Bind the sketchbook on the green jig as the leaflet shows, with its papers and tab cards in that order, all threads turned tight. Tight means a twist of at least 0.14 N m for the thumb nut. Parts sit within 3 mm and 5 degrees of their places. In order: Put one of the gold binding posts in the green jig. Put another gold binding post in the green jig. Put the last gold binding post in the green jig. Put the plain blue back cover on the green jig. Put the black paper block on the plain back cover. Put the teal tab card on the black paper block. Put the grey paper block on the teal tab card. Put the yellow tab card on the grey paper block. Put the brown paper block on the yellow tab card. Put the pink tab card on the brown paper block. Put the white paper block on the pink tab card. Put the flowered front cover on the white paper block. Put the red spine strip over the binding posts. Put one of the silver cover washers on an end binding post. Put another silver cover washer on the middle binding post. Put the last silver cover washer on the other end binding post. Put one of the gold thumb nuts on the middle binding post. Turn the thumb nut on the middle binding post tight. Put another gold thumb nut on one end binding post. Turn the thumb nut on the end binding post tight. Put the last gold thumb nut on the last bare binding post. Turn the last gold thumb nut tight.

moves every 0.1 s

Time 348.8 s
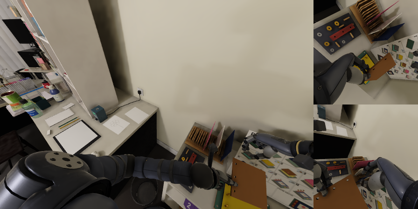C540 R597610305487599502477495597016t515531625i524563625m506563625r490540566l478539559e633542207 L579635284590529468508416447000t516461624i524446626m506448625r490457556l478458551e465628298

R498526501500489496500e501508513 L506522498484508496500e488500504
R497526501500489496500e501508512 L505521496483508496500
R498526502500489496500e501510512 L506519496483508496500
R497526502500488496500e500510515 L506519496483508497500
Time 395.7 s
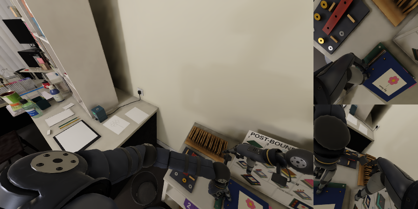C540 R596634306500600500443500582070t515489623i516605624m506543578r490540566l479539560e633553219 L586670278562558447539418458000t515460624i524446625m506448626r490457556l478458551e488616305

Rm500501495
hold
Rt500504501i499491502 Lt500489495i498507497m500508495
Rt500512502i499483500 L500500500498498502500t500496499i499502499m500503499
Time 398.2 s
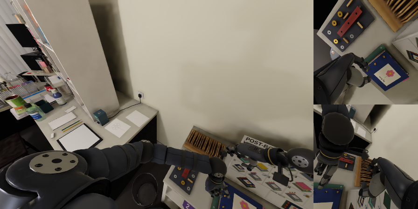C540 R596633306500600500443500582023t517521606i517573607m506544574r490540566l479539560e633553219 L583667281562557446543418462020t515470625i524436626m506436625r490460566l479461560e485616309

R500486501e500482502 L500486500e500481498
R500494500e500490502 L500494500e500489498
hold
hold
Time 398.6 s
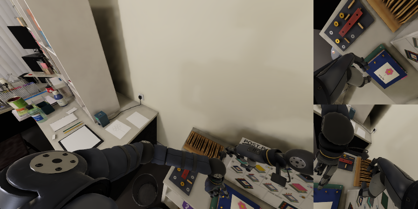C540 R596635306500600500443500582023t517521606i517573607m506544574r490540566l479539560e633553219 L583669281562557446543418462020t515470625i524436626m506436625r490460566l479461560e485615308

hold
hold
L495494503
L490488507
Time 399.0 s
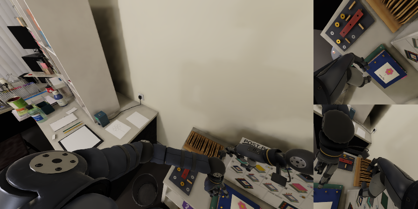C540 R596634306500600500443500582023t517521606i517573607m506544574r490540566l479539560e633553219 L581667282562557446543418462020t515470625i524436626m506436625r490460566l479461560e484615309

L482482512500499500500
L474477516500498500500t501498499i500501499
L464477520499495499500i500502500m500501501
L456479524499492498500t500499500m500501500e453497520
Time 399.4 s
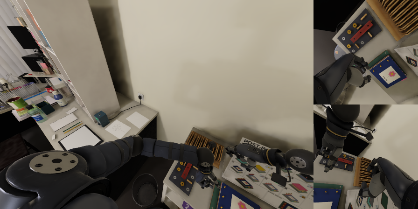C540 R596634306500600500443500582023t517521606i517573607m506544574r490540566l479539560e633553219 L568658289565557450545418465017t515469624i524437625m506437626r490460566l479461560e472614315

L452481525499491498500e448495518
R498500500 L452481525499491499500e447493514
R494504501 L452481524499491499500e446491510
R489510502500501500500 L452481524499491499500e446489507
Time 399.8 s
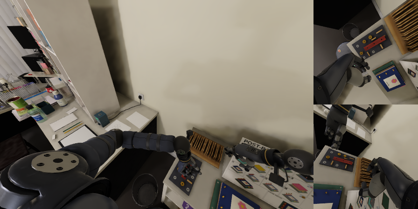C540 R594636306500600500443500582023t517521606i517573607m506544574r490540566l479539560e633553220 L547649301573555459547416473017t515469625i524438626m506437625r490460566l479461560e449611322

R485514503500508500500 L455482524499492499500e449486505
R482516504499514500500e498503514 L458484522499492498500e453484502
R481516504500517500500 L463485519499493498500
R482516503500520501500e498529503 L467487517499494499500
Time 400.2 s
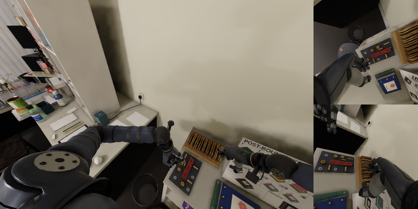C540 R587643308500600499461501592023t517521606i517573607m506544574r490540566l479539560e632554225 L530642310579552468548415479017t515469625i524438626m506437625r490460566l479461560e428604323

R483515504500522501500e498535501 L470488516500494499500
R483517504500526500500e495538505 L468487517500494499500
R479519506501533500500e490543513 L462484520499493499500
R476521507501539500500e484546521 L455482523499491499500
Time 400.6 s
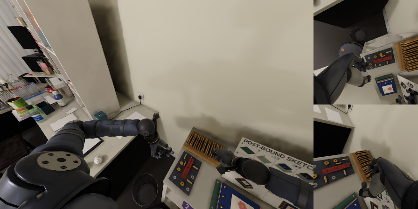C540 R578651310499600499505501600023t517521606i517573607m506544574r490540566l479539560e629571229 L514635319582551476549414485017t515469625i524438626m506437625r490460566l479461560e410594321

R474521507501542501500e477546529 L452481525499491498500
R475521506501543501500e471544534 L453482525499491498500
R477522505501543500500e465543535 L456483523500491499500
R477521505501542500500e459541534 L463484519500493499500
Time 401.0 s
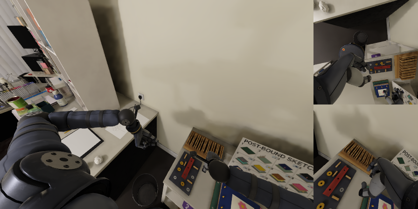C540 R567660313497600502564500577023t517521606i517573607m506544574r490540566l479539560e618591242 L494628330586549488549413492017t515469625i524438626m506437625r490460566l479461560e391575313

R477521505501542500500e453539532 L475489513499495499500
R477522505500542500500e449537528 L486494508
R476522505500542500500e446534524 L494498504500499500500
R476523505501542500500e443530520
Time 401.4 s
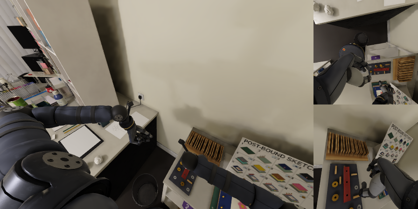C540 R557670315499600505597500524023t517521606i517573607m506544574r490540566l479539560e596607253 L489625333587549490548413495017t515469625i524438626m506437625r490460566l479461560e386565309

R477525505501542500500e442525516
R481528504501541500500e443520513
R487532502501538499500e450511512
R493533501501533499500e461501515
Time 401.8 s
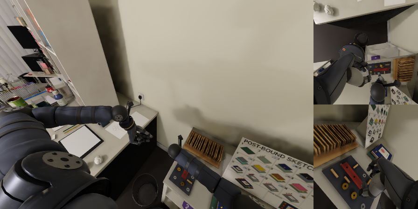C540 R550683316503600506594499465023t517521606i517573607m506544574r490540566l479539560e572616260 L489625333587549490548413495017t515469625i524438626m506437625r490460566l479461560e386565309

R498531501501527500500e470497514
R501526500501520500500
R501518499500513500500
R501511499500507500500
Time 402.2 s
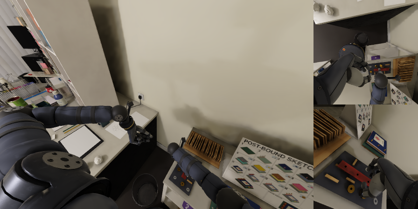C540 R549692316504600505581499442023t517521606i517573607m506544574r490540566l479539560e560615264 L489625333587549490548413495017t515469625i524438626m506437625r490460566l479461560e386565309

R500505500500503500500
hold
hold
hold
hold
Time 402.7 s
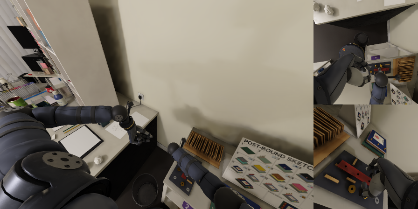C540 R549694316505600505580499439023t517521606i517573607m506544574r490540566l479539560e558615264 L489625333587549490548413495017t515469625i524438626m506437625r490460566l479461560e386565309

hold
Re503498502
Re505495504
Re505494505
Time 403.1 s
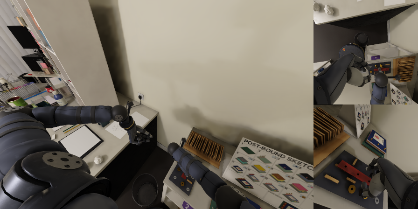C540 R549693316505600505580499440023t517521606i517573607m506544574r490540566l479539560e559614265 L489625333587549490548413495017t515469625i524438626m506437625r490460566l479461560e386565309

R502504500
R504510499501500500500
R503514498
R502515499
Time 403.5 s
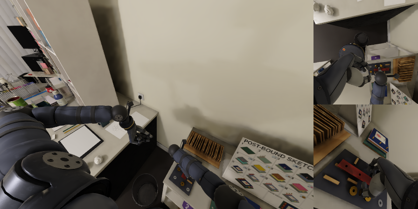C540 R550697316505600506580500440023t517521606i517573607m506544574r490540566l479539560e559613266 L489625333587549490548413495017t515469625i524438626m506437625r490460566l479461560e386565309

R500510500
hold
R500501499
Rt500505500i500495500
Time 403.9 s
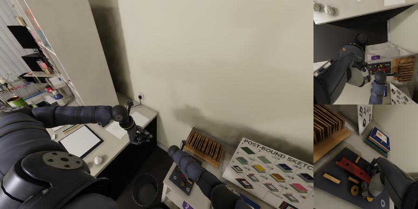C540 R551700316505600506580500440023t517521606i517573607m506544574r490540566l479539560e556613266 L489625333587549490548413495017t515469625i524438626m506437625r490460566l479461560e386565309

hold
hold
Ri501495500
Rt500501500
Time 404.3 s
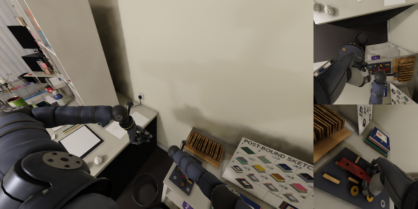C540 R551700316505600506580500440015t517526606i517567607m506544574r490540566l479539560e556614266 L489625333587549490548413495017t515469625i524438626m506437625r490460566l479461560e386565309

Rt501502500i501495500
Rt501500500i499500500
Rt500501499i500498499r500500499l500500499
Rt500503498i501496498m500500497r500500497l500500497
Rl501500497
Rt500504499i501495499m500500497r500500497
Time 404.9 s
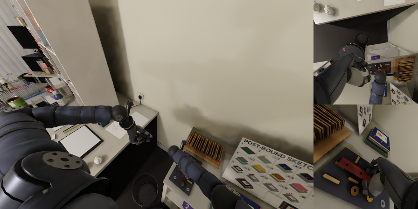C540 R551700316505600506580500440013t517527606i518566607m506544572r490540564l479539557e556614266 L489625333587549490548413495017t515469625i524438626m506437625r490460566l479461560e386565309

Rm500500497r500500497l501501498
Rm500500497l500500498
Rm500500497r500500497l500500498
Rm500500497r500500497l500500498
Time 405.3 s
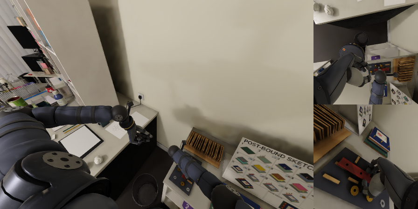C540 R551700316505600506580500440013t517527606i518566608m506544569r490540561l479540555e556614266 L489625333587549490548413495017t515469625i524438626m506437625r490460566l479461560e386565309

R500499500
R501492500500499500500m500500497r500501497l500501498
R501484500500497500500
R500480500500490500500m500500497l500501498e524497498
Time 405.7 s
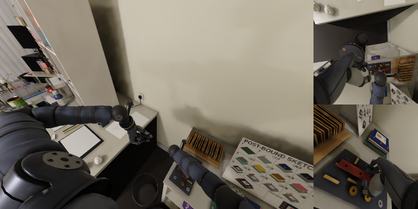C540 R551696316505600506581500441013t517527607i518566608m506544565r490541557l479540553e560614265 L489625333587549490548413495017t515469625i524438626m506437625r490460566l479461560e386565309

R501478500500482500500
R505476497499474500500m500501498r499501499l500501499
R510477494499467500500
R516484489499462500500e552488487
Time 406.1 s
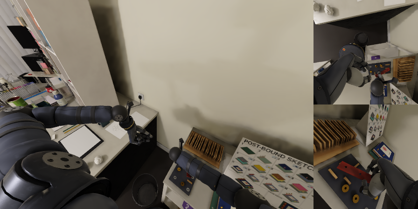C540 R553686315502600507597499475013t517527607i518566608m506545562r490541556l478542551e577612262 L489625333587549490548413495017t515469625i524438626m506437625r490460566l479461560e386565309

R521492486499459500500r500502499e554483485
R522497485498458500500e552480483
R521499485498458500500e548477481
R520500486499458500500e544474480
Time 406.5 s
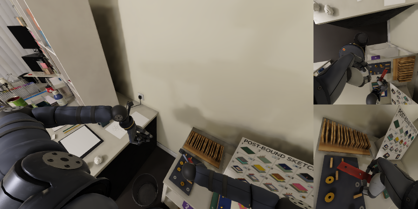C540 R562684309499600505593499538013t517527607i518566608m506545562r490543556l478542551e599603255 L489625333587549490548413495017t515469625i524438626m506437625r490460566l479461560e386565309

R519500487499458500500e541472479
R519500487499458500500e538470478
R520499487499458500500e534469478
R520499487500458499500e531472473
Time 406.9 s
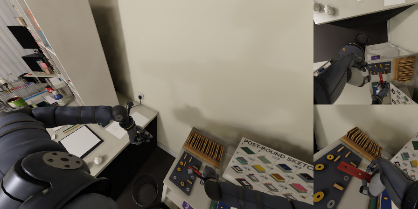C540 R569684303498600502558500582013t517527607i518566608m506545562r490543556l478542551e616590246 L489625333587549490548413495017t515469625i524438626m506437625r490460566l479461560e386565309

R520500488500458499500e526477470
R520500488500458500500e521472478
R521500487500458500500e516470487
R522500486500458499500e512474490
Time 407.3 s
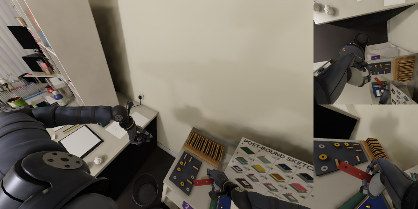C540 R578684298498600500497499600013t517527607i518566608m506545562r490543556l478542551e625578236 L489625333587549490548413494017t515469625i524438626m506437625r490460566l479461560e386565310

R523500486500459499500
R523500486500462500500
R523500486500465500500
R521500486500471500500
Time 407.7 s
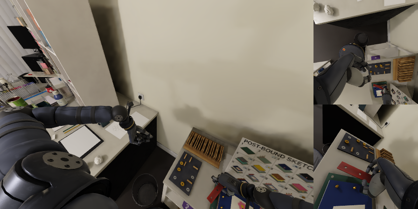C540 R590685290500600501436500576013t517527607i518566608m506545562r490543556l478542551e628573232 L489626333587549490548413495017t515469625i524438626m506437625r490460566l479461560e386565309

R517500488500478500500
R510502492499486500500
R504504497499492500500
R501503499500496500500
